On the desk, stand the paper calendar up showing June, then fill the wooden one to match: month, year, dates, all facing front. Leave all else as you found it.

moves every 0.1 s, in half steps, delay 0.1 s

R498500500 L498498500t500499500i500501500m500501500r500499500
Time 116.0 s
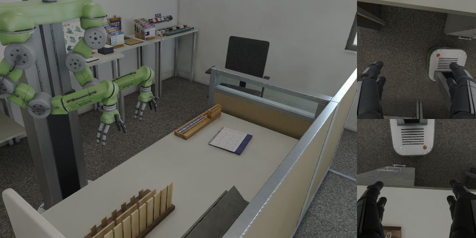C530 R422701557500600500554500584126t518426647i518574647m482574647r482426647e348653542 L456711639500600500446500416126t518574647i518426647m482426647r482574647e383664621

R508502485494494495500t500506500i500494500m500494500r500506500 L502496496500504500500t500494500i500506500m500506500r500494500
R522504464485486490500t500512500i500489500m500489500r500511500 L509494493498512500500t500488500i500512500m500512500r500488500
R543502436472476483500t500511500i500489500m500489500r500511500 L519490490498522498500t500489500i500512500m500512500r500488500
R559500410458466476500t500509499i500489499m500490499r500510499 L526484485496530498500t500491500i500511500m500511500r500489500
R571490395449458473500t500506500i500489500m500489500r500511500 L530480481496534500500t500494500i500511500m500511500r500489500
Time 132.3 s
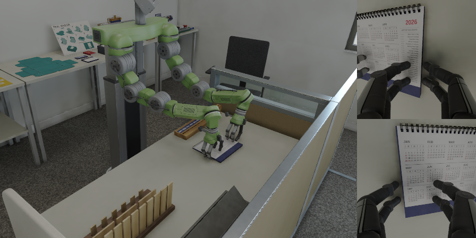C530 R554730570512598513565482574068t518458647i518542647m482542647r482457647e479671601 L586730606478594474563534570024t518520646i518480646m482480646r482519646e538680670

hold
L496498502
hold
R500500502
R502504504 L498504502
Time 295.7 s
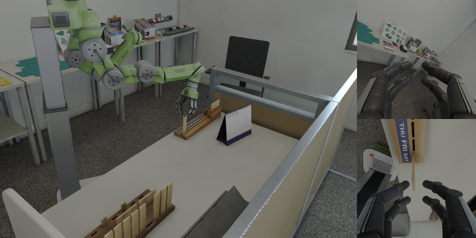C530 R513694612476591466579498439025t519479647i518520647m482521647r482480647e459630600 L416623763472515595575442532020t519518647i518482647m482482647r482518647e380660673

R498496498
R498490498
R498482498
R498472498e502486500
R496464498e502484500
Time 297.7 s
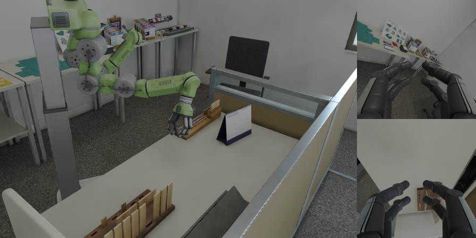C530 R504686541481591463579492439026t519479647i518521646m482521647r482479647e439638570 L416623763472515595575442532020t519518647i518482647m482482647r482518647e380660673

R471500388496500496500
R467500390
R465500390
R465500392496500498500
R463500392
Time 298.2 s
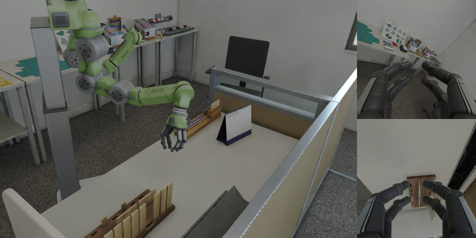C530 R496686512482591462579490439026t519479647i518521646m482521647r482479647e436643561 L416623763472515595575442532020t519518647i518482647m482482647r482518647e380660673

R461500393496498496500
R459500393
R454500395496500496500
R452498395
R452500397496500498500
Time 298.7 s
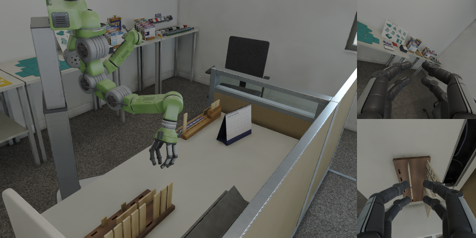C530 R486687484485591461578487439026t519479647i518521646m482521647r482479647e434646552 L416623763472515595575442532020t519518647i518482647m482482647r482518647e380660673

R450500398496500498500
R450500398496500496500
R448498398
R448498398496498498500
R448500398496498498500
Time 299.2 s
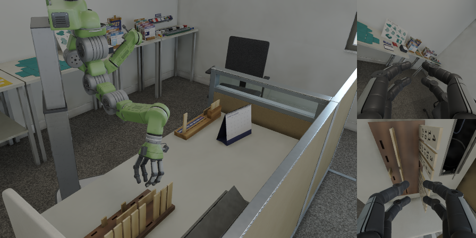C530 R474687457486590459578484439026t519479647i518521646m482521647r482479647e432645539 L416623763472515595575442532020t519518647i518482647m482482647r482518647e380660673

R448500400496500496500
R446498398
R448498400496500496500
R450500402
R455504411
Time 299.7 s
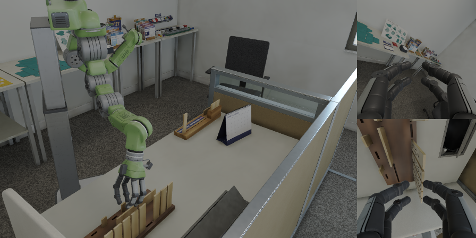C530 R460688430488590458578482440026t519479647i518521646m482521647r482479647e430640524 L416623763472515595575442532020t519518647i518482647m482482647r482518647e380660673

R463512428496500498500
R475514451
R487510474
R495502489
hold
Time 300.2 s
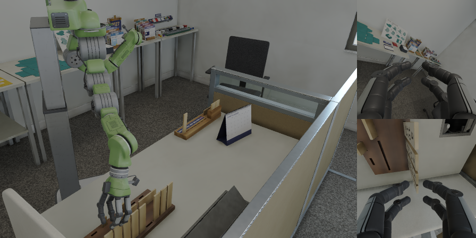C530 R452691413489589456578480440026t519479647i518521646m482521647r482479647e429634512 L416623762472515595575442532020t519518647i518482647m482482647r482518647e380660673

hold
R500498502500500498500
hold
hold
R498506502t500505500i500495500m500495500r500505500
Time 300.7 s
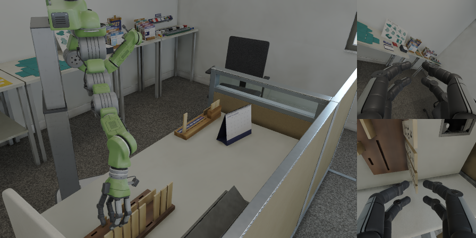C530 R452691413490589456577479440026t519479647i518521646m482521647r482479647e429634511 L416623763472515595575442532020t519518647i518482647m482482647r482518647e380660673

R498512504
R498518504t500505500m500494500r500505500
R498516502t500505500i500495500m500494500r500505500
R498512502t500505500i500495500m500494500r500505500
Rt500505500i500495500m500494500r500505500
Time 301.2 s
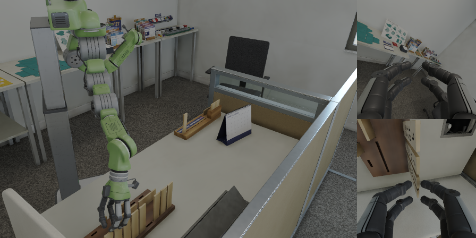C530 R452694413490589456577479440015t519485647i518516647m482515647r482485647e428635512 L416623763472515595575442532020t519518647i518482647m482482647r482518647e380660673

Rt500505500i500495500m500494500r500505500
Rt500505500i500495500m500494500r500505500
Rt500505500i500495500m500494500r500505500
Rt500500499i500500499r500505500
Rt500507496i500489495m500491495r500509496
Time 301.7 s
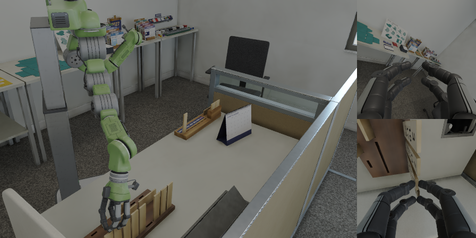C530 R452695413490589456577479440003t519491647i518511648m482507647r482492647e428636512 L416623763472515595575442532020t519518647i518482647m482482647r482518647e380660673

Rt500514493i500479489m500482489r500518490
Rt500519490i500473485m500475484r500525484
Rt500518491i500474486r500523486
R498496502r500523486
R498490502
R498484502
R498476500
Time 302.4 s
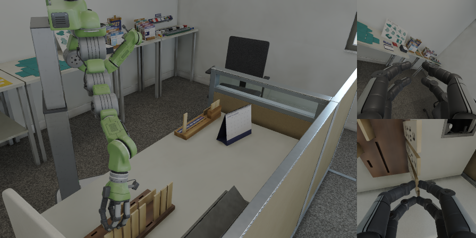C530 R452695413490589456577479440000t518493646i518509646m482505646r482495646e428636512 L416623763472515595575442532020t519518647i518482647m482482647r482518647e380660673

R494470503
R476466522e486520523 Le500498500
R455468546
R455468568
R474466582
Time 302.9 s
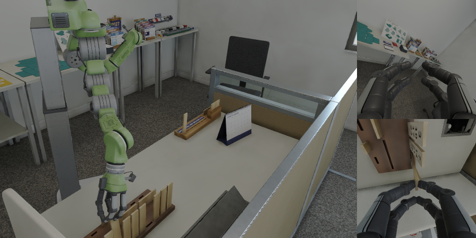C530 R447688417490589456577479440000t519493646i518509646m482505646r482495646e425639516 L416623762471515595575442532020t519518647i518482647m482482647r482518647e380660673

R505472591502500502500
R533476594
R553482594
R561486595502500502500
R563486595504500502500
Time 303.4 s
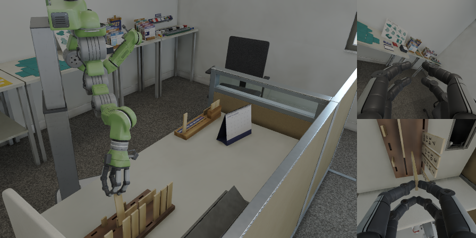C530 R450681439490589456578479441000t519493646i518509646m482505646r482495646e423646533 L416623763472515595575442532020t519518647i518482647m482482647r482518647e380660673

R563486595
R563484593
R563484595502500502500
R563484593
R563486593504500502500
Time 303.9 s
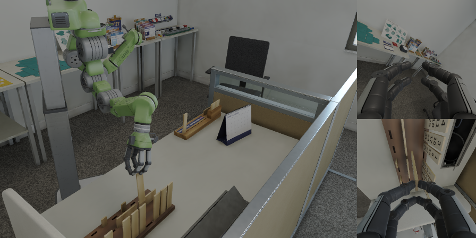C530 R466677463489589457578481440000t519493646i518509646m482505646r482495646e426646546 L416623763472515595575442532020t519518647i518482647m482482647r482518647e380660673

R561488595
R560488597e517492532 Le500498500
R558488598502500500500e517490530
R556490598e517484530 Le500502502
R554492600504500502500e517484530
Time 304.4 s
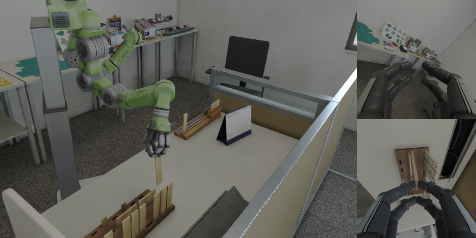C530 R482674488487590458578483440000t519493646i518509646m482505646r482495646e430644555 L416623763471515595575442532020t519518647i518482647m482482647r482518647e380659673

R552494600e519482528 Le502504500
R550492602
R546496603
R544498603502500500500
R542498603
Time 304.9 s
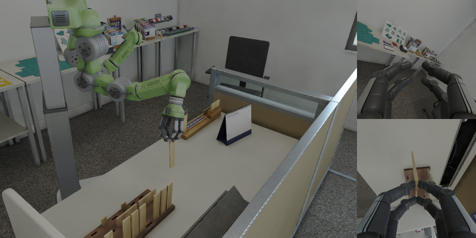C530 R496673514486590459579484440000t519493646i518509646m482505646r482495646e434639563 L416623763472515595575442532020t519518647i518482647m482482647r482518647e380660673

R540500605504500502500
R538502604
R535504606
R531506608
R527506607502500500500
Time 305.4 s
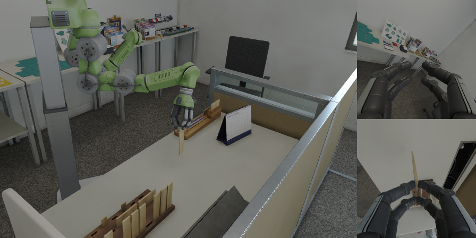C530 R506673541485590459579486440000t519493646i518509646m482505646r482495646e440631571 L416623763472515595575442532020t519518647i518482647m482482647r482518647e380660673

R527506607
R525508607504500500500e534484538
R525510607e536490540
R525510607502500500500e540490544
R523510607502500500500e541486546
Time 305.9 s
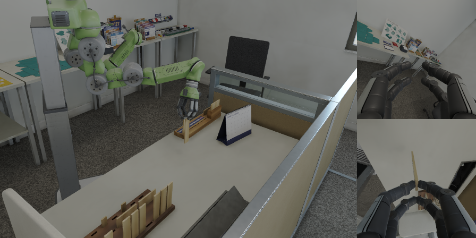C530 R514675569484590460579488440000t519493646i518509646m482505646r482495646e448626581 L416623763472515595575442532020t519518647i518482647m482482647r482518647e380660673

R523510607e543492549 Le502498500
R523510607504500500500e543490551
R523510607
R521510607
R517514604502500500500
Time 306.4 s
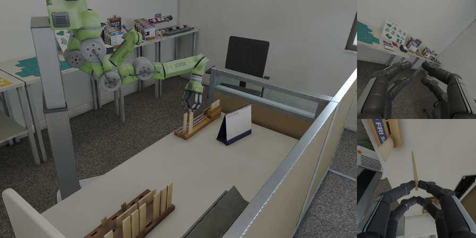C530 R520679598483590461579489440000t519493646i518509646m482505646r482495646e459623594 L416623763472515595575442532020t519518647i518482647m482482647r482518647e380660673

R508520595
R487532571
R467540543
R468534519
R481516508
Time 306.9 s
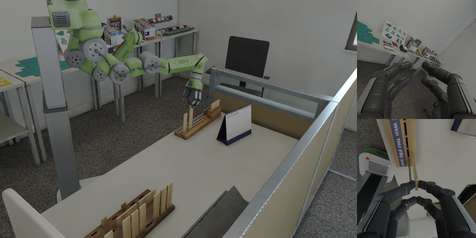C530 R520686619482590461579490440000t519493646i518509646m482505646r482495646e463621606 L416623763472515595575442532020t519518647i518482647m482482647r482518647e380660673

R492506501502500500500
hold
hold
hold
hold
